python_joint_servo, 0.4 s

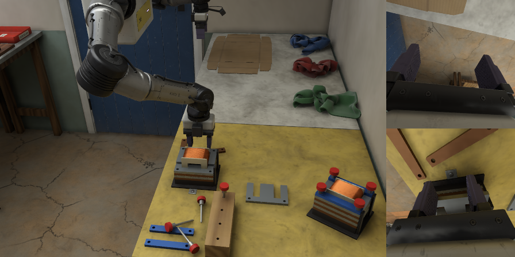R joints 62 78 -100 119 65 -62 140, 341 -406 69, 0 0 -100, 100 -3 0, 50. L joints -19 62 7 144 64 -103 44, 262 365 179, 0 0 -100, 0 -100 0, 94. Torso joints 405. Base. Camera 488 -1437 793, -13 83 -54, 99 13 -4
right.servo_j([1.086, 1.365, -1.738, 2.079, 1.131, -1.076, 2.437])
right.gripper.move(0.050)
left.servo_j([-0.331, 1.085, 0.128, 2.510, 1.109, -1.802, 0.772])
left.gripper.move(0.094)
torso.move(0.405)
base.move(0.000, 0.000, 0.000)

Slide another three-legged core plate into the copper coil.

right.servo_j([1.083, 1.390, -1.734, 2.058, 1.150, -1.061, 2.389])
left.servo_j([-0.330, 1.085, 0.127, 2.510, 1.109, -1.802, 0.773])
